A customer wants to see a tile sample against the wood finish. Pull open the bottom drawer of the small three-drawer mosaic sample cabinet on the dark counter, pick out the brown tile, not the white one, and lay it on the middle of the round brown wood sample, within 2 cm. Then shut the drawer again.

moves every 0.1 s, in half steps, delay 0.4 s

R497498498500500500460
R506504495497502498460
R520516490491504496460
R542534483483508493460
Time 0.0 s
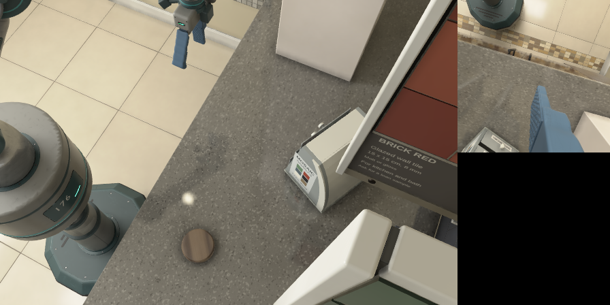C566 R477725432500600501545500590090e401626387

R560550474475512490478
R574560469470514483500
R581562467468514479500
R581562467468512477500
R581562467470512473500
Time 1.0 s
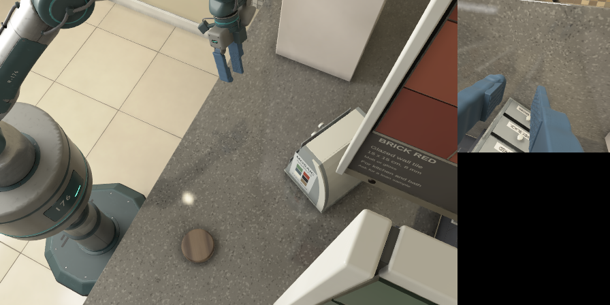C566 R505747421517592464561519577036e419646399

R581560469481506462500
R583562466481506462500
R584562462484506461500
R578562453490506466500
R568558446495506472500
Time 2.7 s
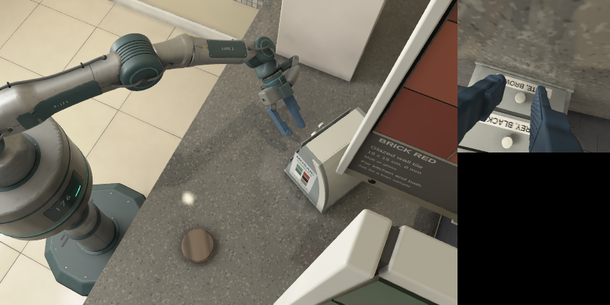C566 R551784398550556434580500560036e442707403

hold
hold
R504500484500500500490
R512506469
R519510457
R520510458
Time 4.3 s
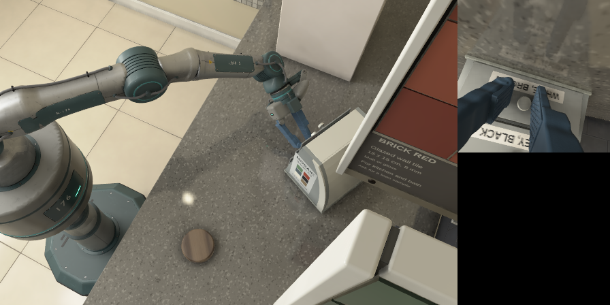C566 R557786387550556434580500561026e444711397

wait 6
R483496510
R474496523
R466496534
R462496539
R460496542
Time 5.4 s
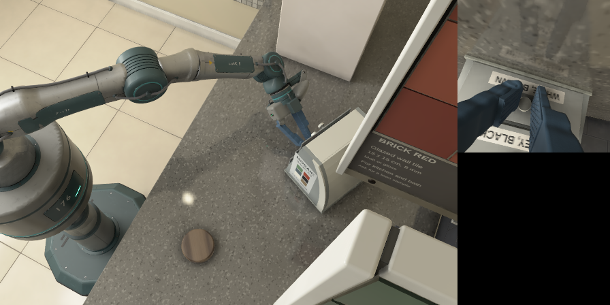C566 R558786387550556434579500561016e444711396

R460496542
R460496542
R461496541
R467496535
R474496526
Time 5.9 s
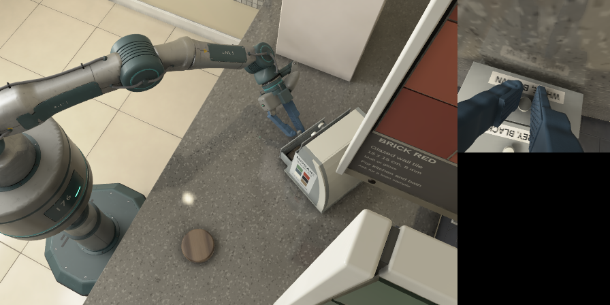C566 R550786396550556434579500561016e442706402

R483496513
hold
hold
hold
R497496498500500500514
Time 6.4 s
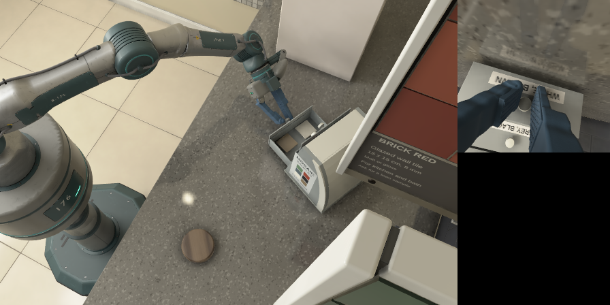C566 R543787406550556434579500561016e438702408

R496494499
R494480505504500505500
R487464511510498510532
R486448510517498517500
R488444503524498522500
R494446498528496523500
R497452488532496523500
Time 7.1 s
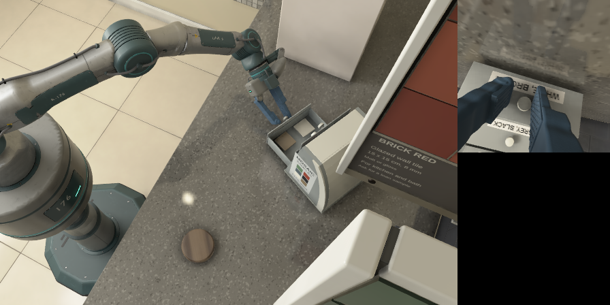C566 R542786407550557434579501561030e438701409

R504466474534498522500
R514482461535500520500
R523502448536500516500
R528510441533500512500
R522512449527500507500
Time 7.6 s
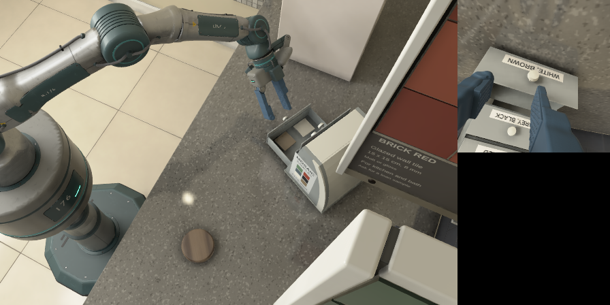C566 R540773408540577450577502564050e438681402

R513508465519500504500
R504500484
hold
hold
hold
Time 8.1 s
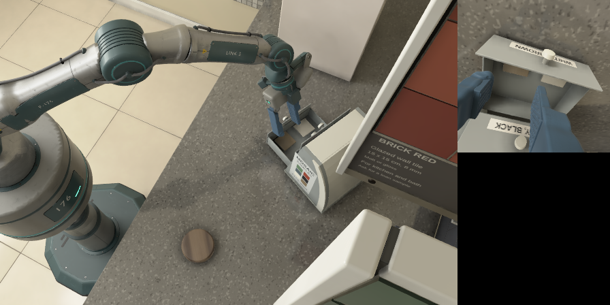C566 R546774396529592475577493563050e443678386

hold
hold
R497498498
hold
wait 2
R498514496500498500500
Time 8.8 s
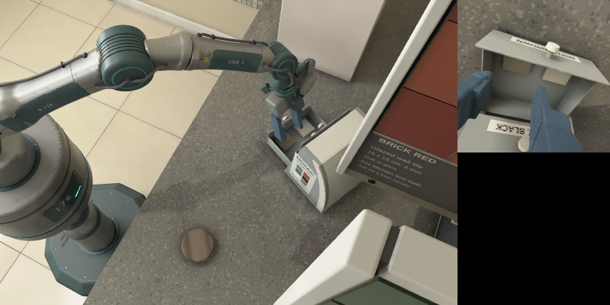C566 R547774394528593478577491563050e443678384

R500532493500496500500
R500546490500496500500
R497546490500496500500
R494542495
R491534496
R494522498501500498500
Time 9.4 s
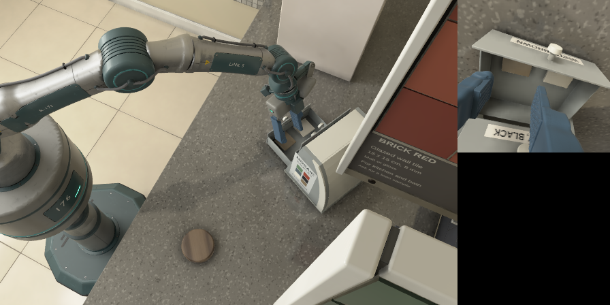C566 R548778393528593479576491564050e444680384

R495516497501500498490
R495508497
R494502498
R496498499
hold
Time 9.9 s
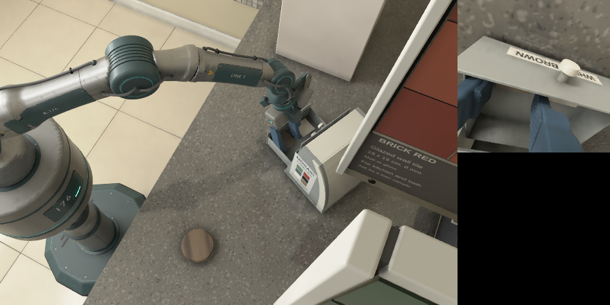C566 R547788392529593479575491565050e446685383

R496498499500500500495
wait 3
R498480499
R498460499
R500434500
R498424499
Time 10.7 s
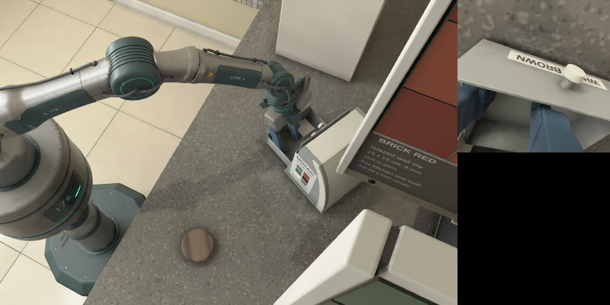C566 R547790392529593479575492565045e446686383

R497446498
R497478498
R497498498
R496498499500500500510
R497510500
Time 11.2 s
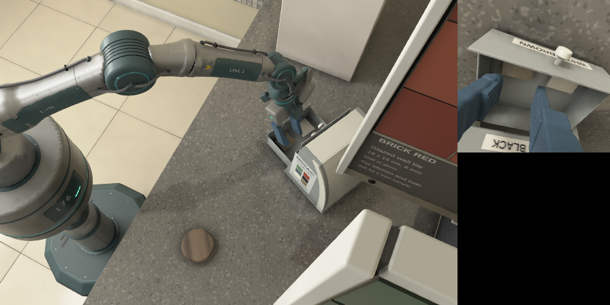C566 R548779392529593479575491565040e444679383

R499524504501500498500
R499540504
R499542502
R497538498
R494532495
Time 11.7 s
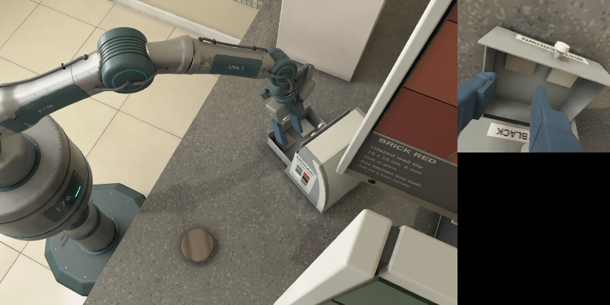C566 R547777392529593479575491565050e444679383

R492524497
R494518498
R496508499
hold
hold
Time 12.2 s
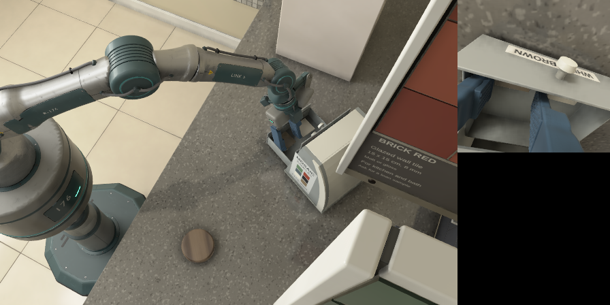C566 R548788392529593480575491565050e446685383

R495498497500500500490
hold
hold
hold
R494498498
R494498498500500500493
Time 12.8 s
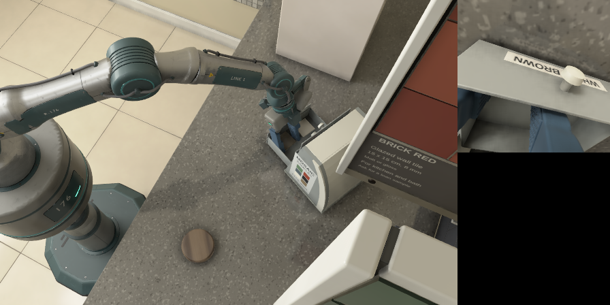C566 R547791392529593480575491565050e446687383

R496498499500500500504
hold
hold
R498482499
R498460499
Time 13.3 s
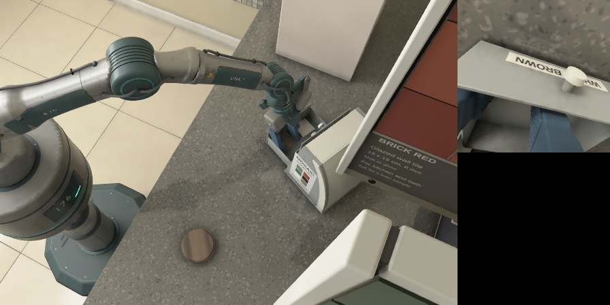C566 R547791392529593480575491565046e446686383

R501432498
R497418498
R484414488
R466424476500502500500
R440452457500504500500
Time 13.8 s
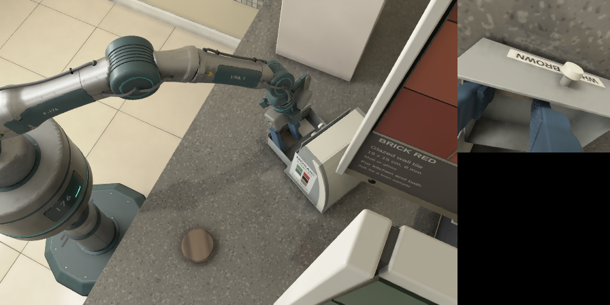C566 R547787392529593480575491565046e446684383

R419480442500506500500
R407496434502506501500
R409496432500506503500
R411496429499506502500
R416496425499506502500
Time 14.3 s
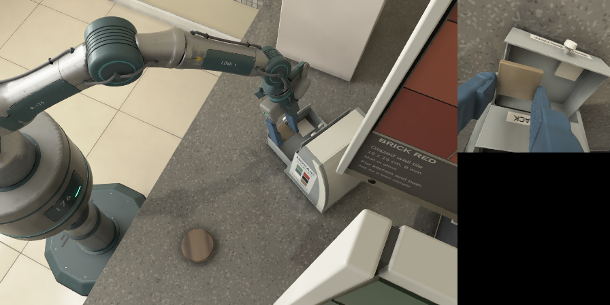C566 R541770387530593480576490565046e440666380

R421496418499506502500
R427498413500508503500
R432498409
R439498407499506502500
R443496405499508502500
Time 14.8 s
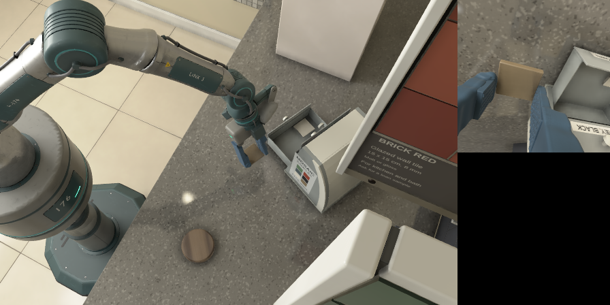C566 R519769369529593478579490561046e429646371

R445496402500508500500
R445498402500506500500
R445498402500506500500
R444504403497506500500
R444514406497506500500
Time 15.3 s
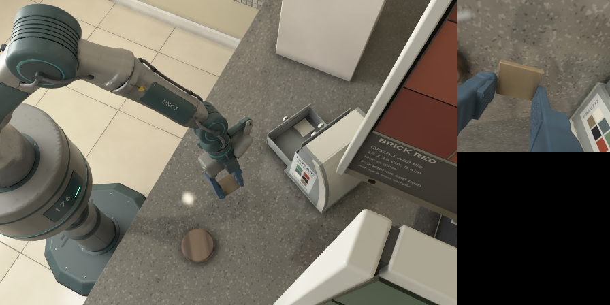C566 R502769346527594477582490556046e422637359

R448532418
R453542435
R464540454500502500500
R475530473
R487514488
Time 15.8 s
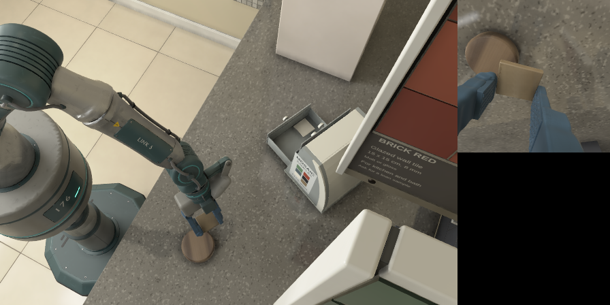C566 R489771320526593476585490552046e417633346

R494504498
hold
hold
hold
hold
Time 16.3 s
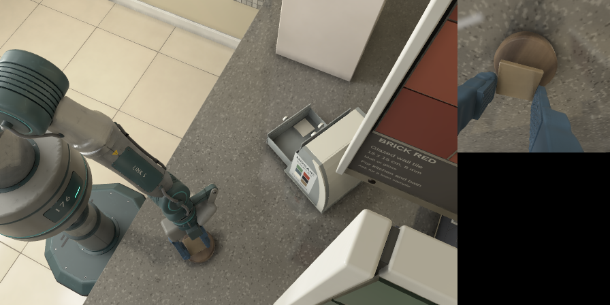C566 R481780309526594476586490551046e419637338

hold
R498500503
hold
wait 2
R500512503
R503526507
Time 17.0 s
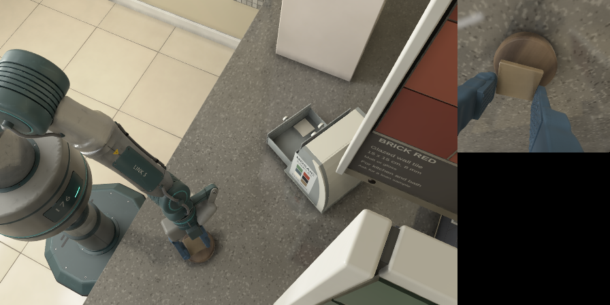C566 R481780309525594475586490551046e419637338

R503532507
R500524503500500500512
R499512502
hold
R497498500
hold
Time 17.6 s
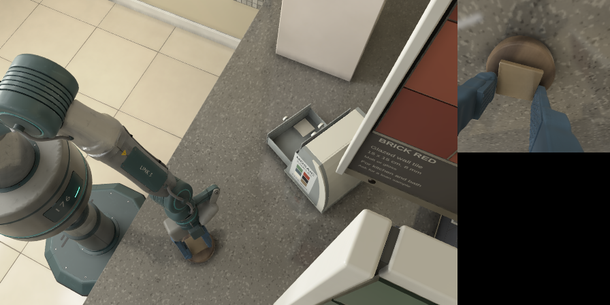C566 R482785310525594475586490551046e423640338

hold
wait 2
R497480500
R501462506498498499500
R509446526494496498500
R517446549490494497476
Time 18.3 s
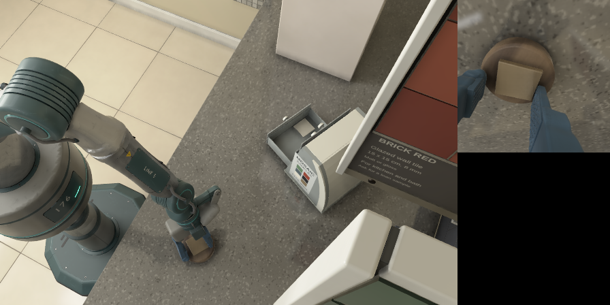C566 R483787311525594475586490551058e424642338

R528464577484490501500
R534490593482488504500
R537504603481486506500
R537504603479486505500
R537500600479488502500
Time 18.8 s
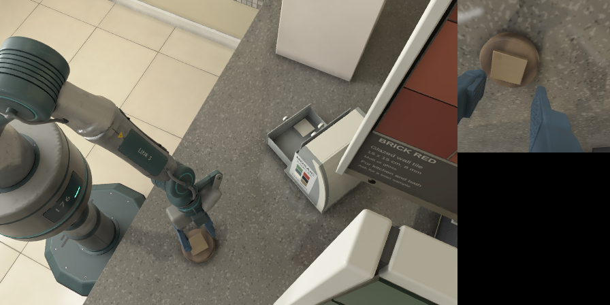C566 R485776317527592471584492554058e420636343

R535502599480490500500
R537502600481492499500
R537502600481492496500
R537502600480492493500
R537500600481494492500
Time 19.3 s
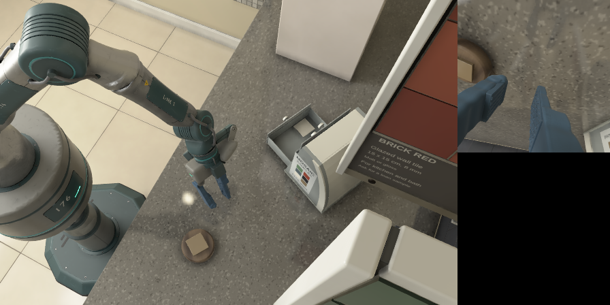C566 R495777344527587458577507563034e425641364

R538500601483496490500
R538500601482498487500
R537502600483498486500
R537502600486500482500
R539502600490502480500
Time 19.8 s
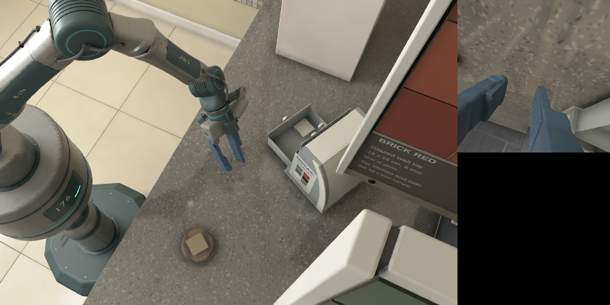C566 R505778370533577445574515565034e430651384

R546504597492502477500
R557510588496504475500
R567516575500504476500
R575524556504502481500
R578526539504500488500
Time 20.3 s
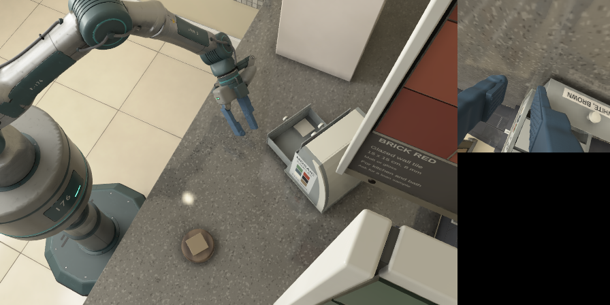C566 R516779397542564435577513563034e431668404

R564522521503500492500
R543514511
R519504504
R506498499
hold
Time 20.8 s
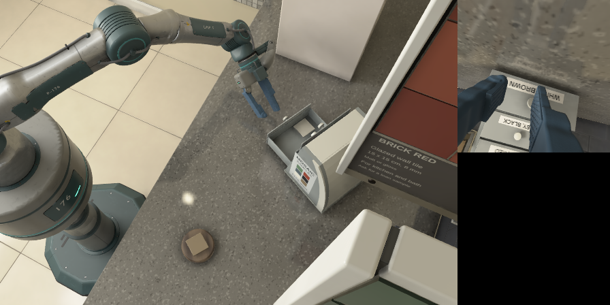C566 R535785413548557434580502560034e435694412

hold
R497498498
hold
R495496497
hold
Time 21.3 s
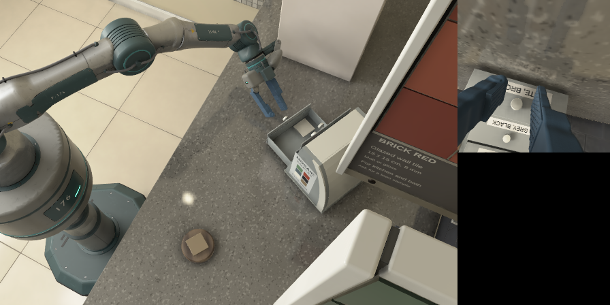C566 R539787415549557434580500560034e436704412

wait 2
R506496485
R515496472
R521496464
R520496465
R521496464
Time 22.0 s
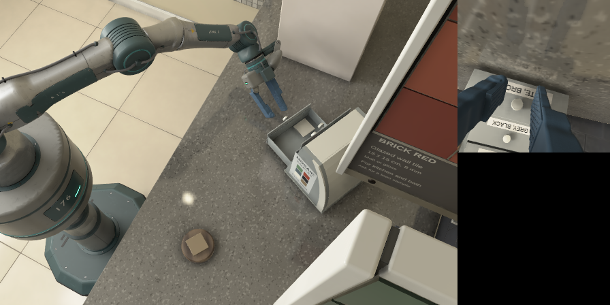C566 R539787414550557434580500560034e436704412

R524496460
R529496457
R532494452
R533496450
R531496453500500500500
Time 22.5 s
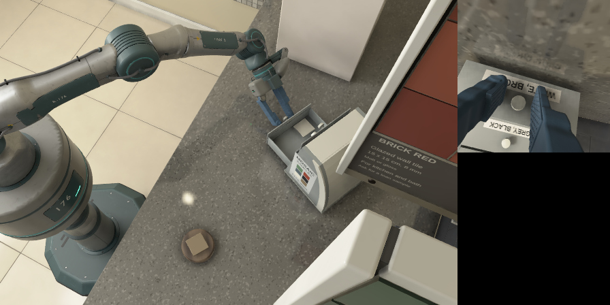C566 R545787406549557434580500560034e439706407

R524496460
R518496468
R513494475
R509496477
R506496482
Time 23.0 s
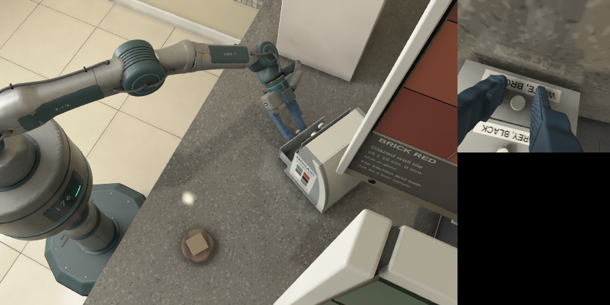C566 R554787395549557434580500560034e443712401

R503496485
R501496488
R500496490
R497496493
hold
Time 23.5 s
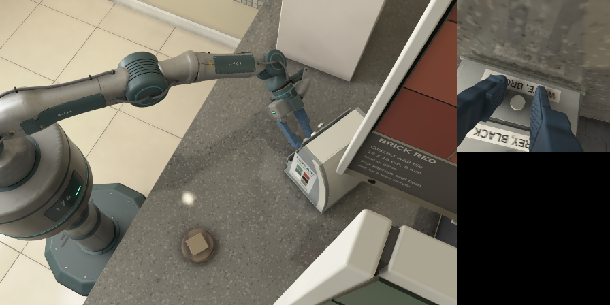C566 R559787389549557434580500560034e444717397

hold
R483490510
R471482526500500500540
R458464548500500500540
R447454560500500500540
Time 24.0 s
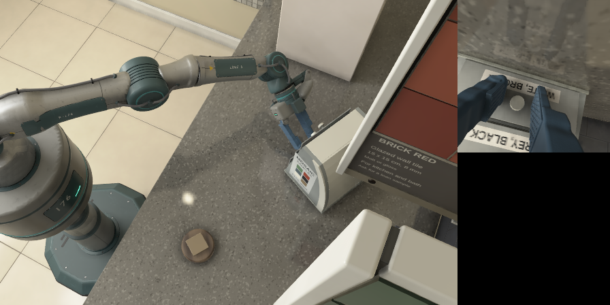C566 R560787387549557434580500560034e444720396

R445442564500500500538
R448442559
R460452545
R472468529
R485482511
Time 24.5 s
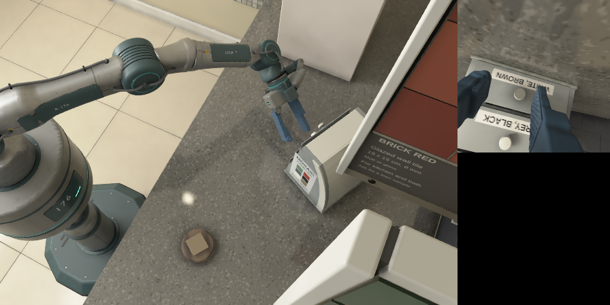C566 R553781396550557434580500561066e442705401

hold
hold
R496496499
hold
hold
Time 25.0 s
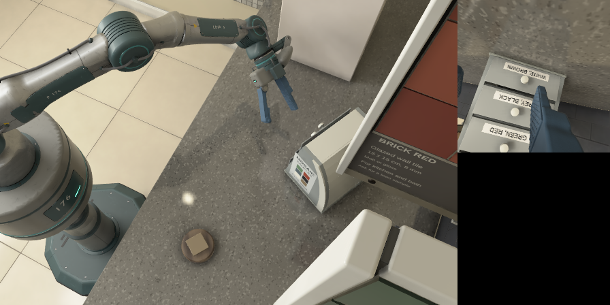C566 R545772407550557434580500561080e438693407

R496496499
R497494500
hold
R496496499
hold
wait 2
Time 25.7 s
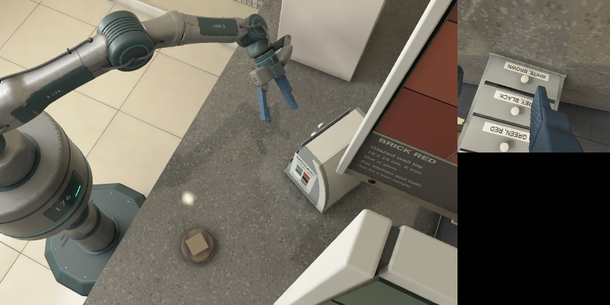C566 R545771407549557434580501560080e438693407

hold
hold
hold
hold
hold
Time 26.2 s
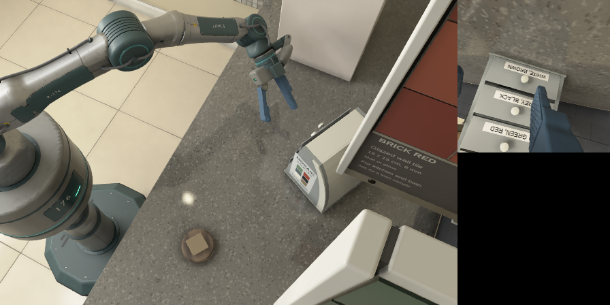C566 R545771407549557434580501560080e438693407

hold
hold
hold
hold
hold
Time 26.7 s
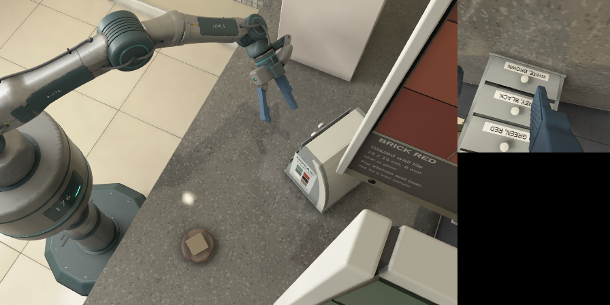C566 R545771407549557434580501560080e438693407

done
